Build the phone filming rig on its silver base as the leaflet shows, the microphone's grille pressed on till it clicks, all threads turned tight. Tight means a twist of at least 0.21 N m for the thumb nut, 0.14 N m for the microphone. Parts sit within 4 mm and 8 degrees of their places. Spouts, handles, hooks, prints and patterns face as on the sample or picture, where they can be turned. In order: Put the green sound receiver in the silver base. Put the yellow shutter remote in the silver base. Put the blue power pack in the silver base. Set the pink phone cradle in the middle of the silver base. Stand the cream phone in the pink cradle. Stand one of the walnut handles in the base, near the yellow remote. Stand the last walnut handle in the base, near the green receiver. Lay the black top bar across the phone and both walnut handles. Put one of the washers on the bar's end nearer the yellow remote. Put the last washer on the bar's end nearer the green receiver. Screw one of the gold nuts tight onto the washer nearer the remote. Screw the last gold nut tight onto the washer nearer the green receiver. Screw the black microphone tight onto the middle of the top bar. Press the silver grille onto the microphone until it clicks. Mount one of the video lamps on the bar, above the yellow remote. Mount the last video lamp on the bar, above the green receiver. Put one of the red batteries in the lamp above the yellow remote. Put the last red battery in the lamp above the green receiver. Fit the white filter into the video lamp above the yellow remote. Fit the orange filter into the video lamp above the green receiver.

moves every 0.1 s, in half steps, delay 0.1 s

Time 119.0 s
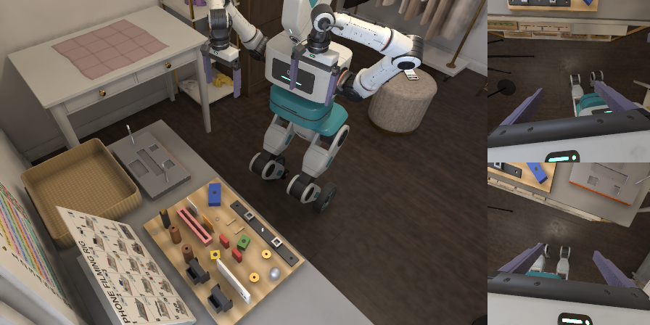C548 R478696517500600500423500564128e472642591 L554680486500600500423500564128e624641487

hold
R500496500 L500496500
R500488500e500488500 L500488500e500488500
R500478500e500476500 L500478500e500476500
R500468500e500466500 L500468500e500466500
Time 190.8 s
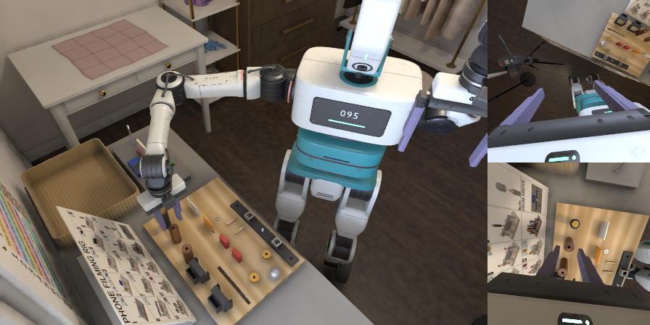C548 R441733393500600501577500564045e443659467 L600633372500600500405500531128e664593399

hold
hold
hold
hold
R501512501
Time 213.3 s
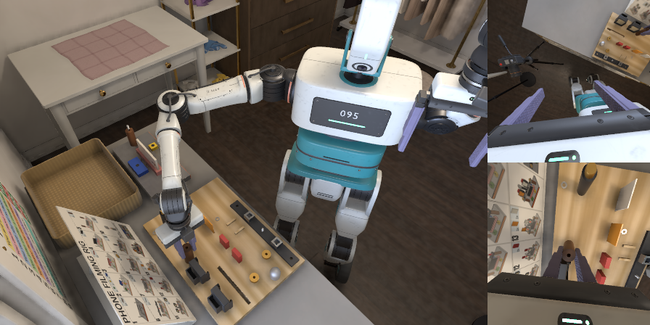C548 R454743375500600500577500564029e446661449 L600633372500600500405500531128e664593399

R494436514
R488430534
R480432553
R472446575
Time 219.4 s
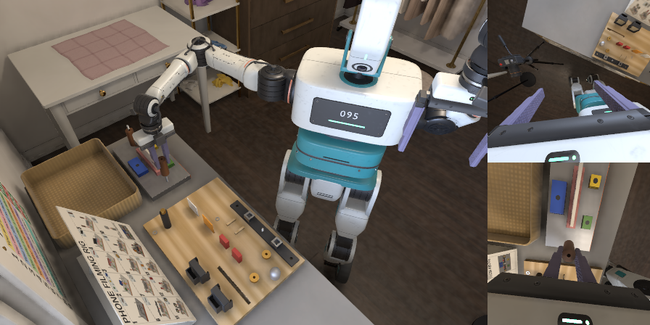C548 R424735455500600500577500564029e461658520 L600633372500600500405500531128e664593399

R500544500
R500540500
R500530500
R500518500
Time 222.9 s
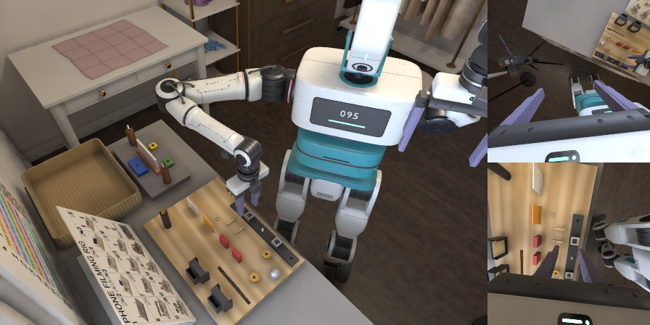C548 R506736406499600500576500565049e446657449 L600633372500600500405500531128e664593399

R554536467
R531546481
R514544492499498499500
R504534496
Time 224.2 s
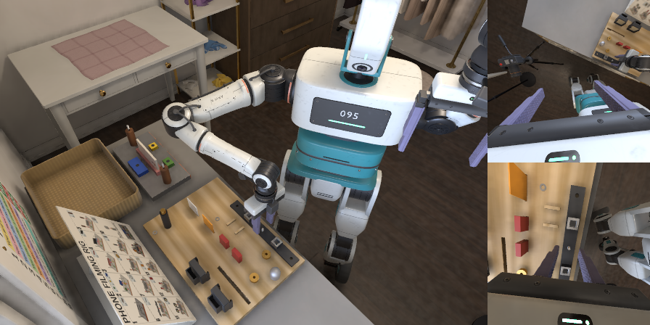C548 R514751401500600500575500566049e451666438 L600633372500600500405500531128e664593399

R500526500
R501526501
R500522500
R500518500
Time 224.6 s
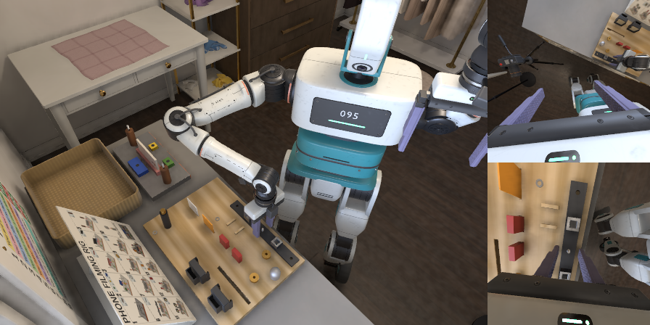C548 R514757401500600500575500566049e452669437 L600633372500600500405500531128e664593399

R500512500
hold
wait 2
R500498500500500500483
hold
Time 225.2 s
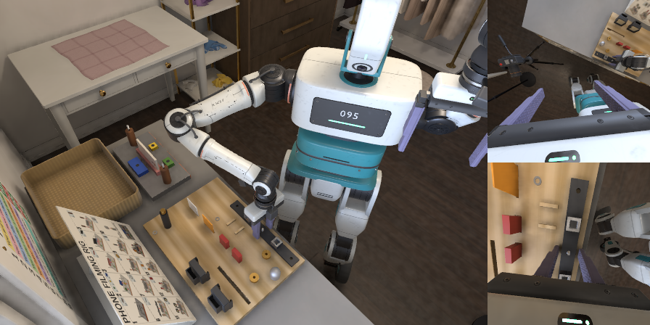C548 R514758401500600500575500566049e452669437 L600633372500600500405500531128e664593399

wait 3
R500500500500500500495
hold
hold
R500488500
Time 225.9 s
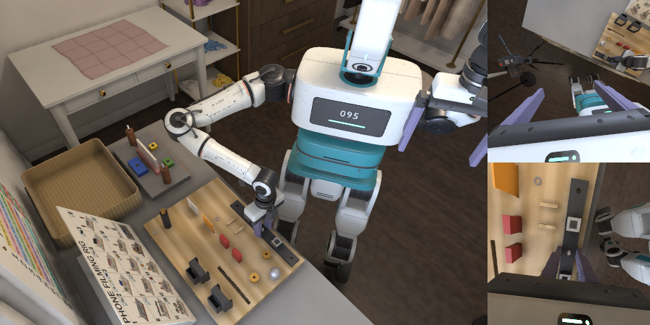C548 R514758401500600500575500566036e452669437 L600633372500600500405500531128e664593399

R499472501e496480501
R491452506
R479440515
R456446532
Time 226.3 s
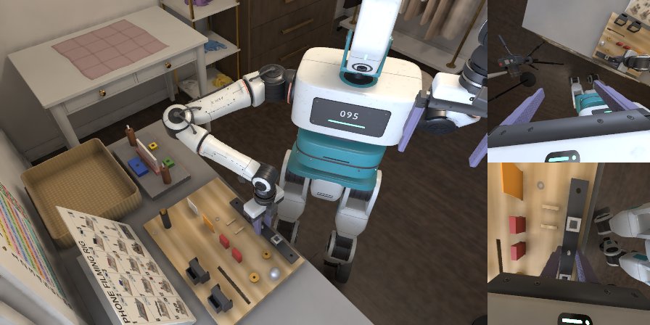C548 R513750402500600500575500566036e449664441 L600633372500600500405500531128e664593399

R433458549
R423470556
R420476558
R419478560501502501500
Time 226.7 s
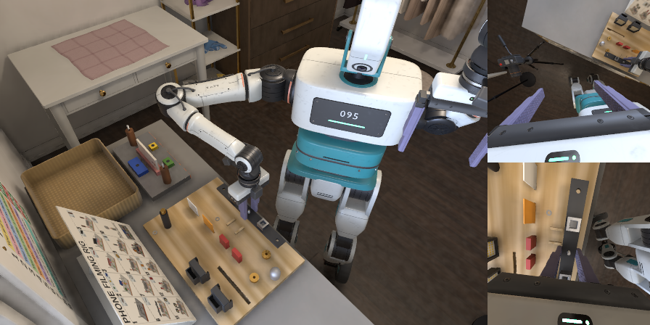C548 R500742411500600499575500566036e444660459 L599633372500600500405500531128e664593399

R419480560
R420480558
R420478558
R419478560
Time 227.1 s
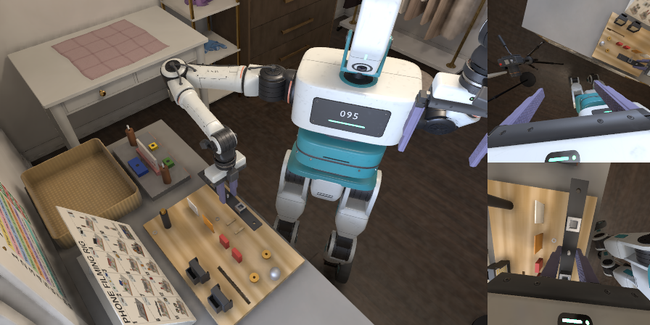C548 R480737425500600500576500565036e447658495 L600633372500600500405500531128e664593399

R419480560e545502601
R419480560e546506587
R420480558e544504574
R417478558e543506561
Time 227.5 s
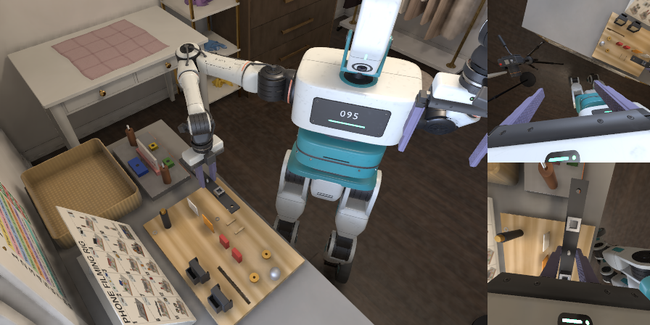C548 R462733438500600499576500565036e457658515 L600633372500600500405500531128e664593399

R419478560
R420478558
R420480558
R419480560e522502523
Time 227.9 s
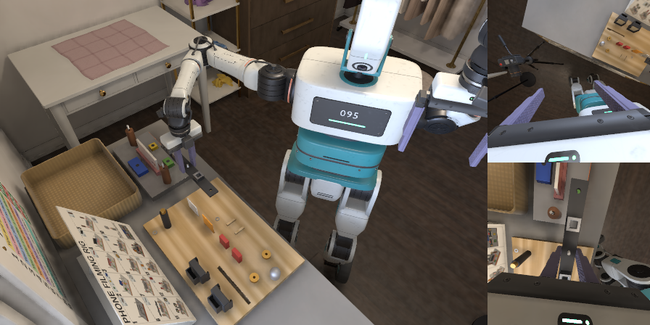C548 R444728451500600500576500565036e464658525 L600633372500600500405500531128e664593399

R417478558e517504517
R420478558e511502511
R420478558e506500506
R420478558e500498500
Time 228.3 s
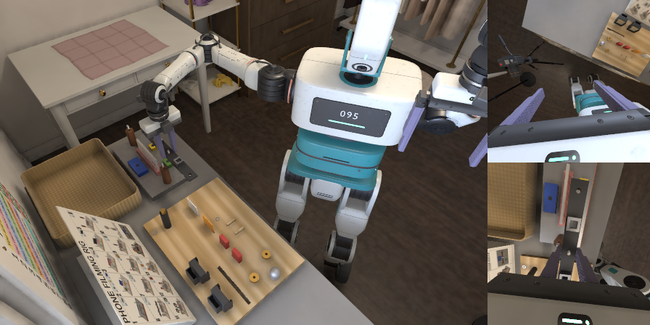C548 R426724464501600500576500565036e467659527 L600633372500600500405500531128e664594399

R419480557e493500493
R420486556
R427496551501502501500
R447516538
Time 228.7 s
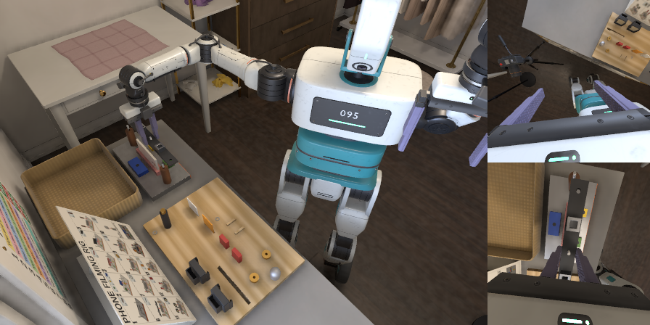C548 R409720477501600499576500565036e465658525 L600633372500600500405500531128e664593399

R467534524
R484538510
R494532503e497508497
R499518499
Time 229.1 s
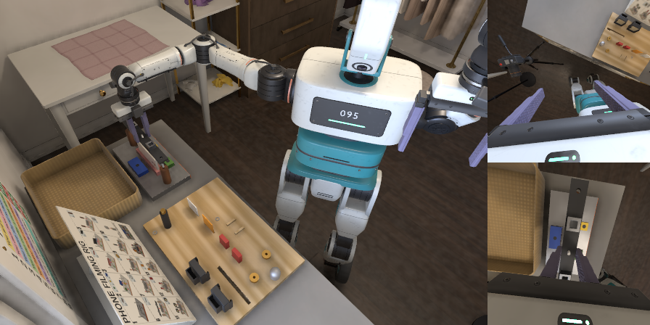C548 R402727481500600500576500564036e464659524 L600633372500600500405500531128e664593399

hold
hold
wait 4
R500500500
R500504500500498500500
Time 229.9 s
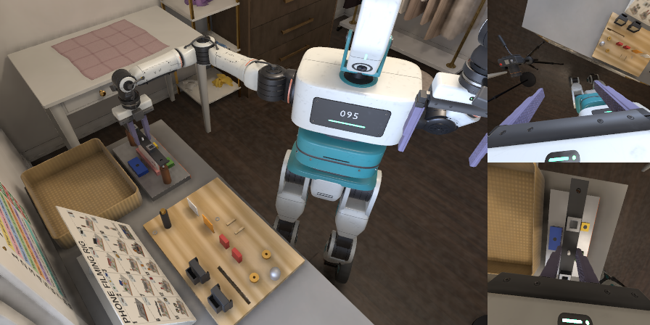C548 R402728481500600500576500564036e464659524 L600633372500600500405500531128e664593399

R500508500
R500510500
R500510500
R500510500
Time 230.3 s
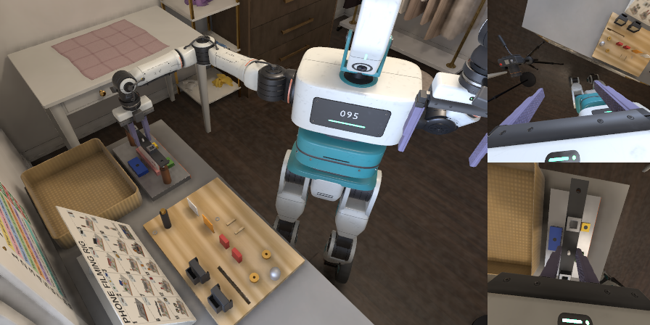C548 R402730481500600500576500565036e464659524 L600633372500600500405500531128e664593399

R500510500
R500510500
R501510499
R501510499
